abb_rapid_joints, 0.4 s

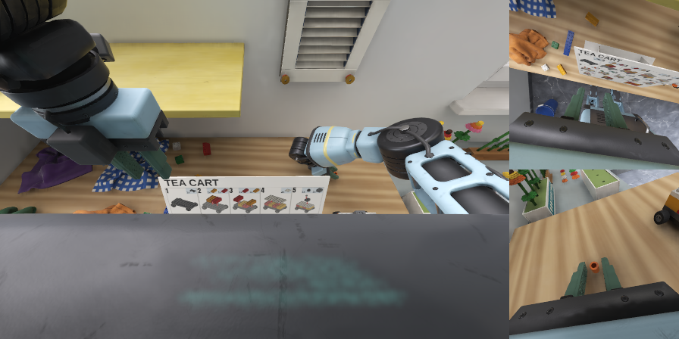R joints 90 15 -128 62 -109 95 -24, 489 -330 26, -11 -80 -59, -99 13 0, 28. L joints 125 45 -76 136 -59 98 96, 259 162 403, 0 0 -100, 0 -100 0, 35. Torso joints 492. Base. Head 0 57. Camera 118 1 622, 54 0 -84, 0 -100 0
T_ROB_R: MoveAbsJ [89.7,15.0,-128.2,62.0,-108.8,94.8,-24.0], vmax, fine, tool0;
T_ROB_R: g_MoveTo 27.8;
T_ROB_L: MoveAbsJ [124.6,44.7,-76.1,136.3,-58.8,97.9,95.9], vmax, fine, tool0;
T_ROB_L: g_MoveTo 34.7;
Set_torso [491.9];
Set_base [0.0,0.0,0.0];
Set_head [0.0,57.0];

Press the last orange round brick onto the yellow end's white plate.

T_ROB_R: MoveAbsJ [96.0,34.8,-119.8,81.3,-105.9,77.9,-27.6], vmax, fine, tool0;
Set_head [0.1,56.8];
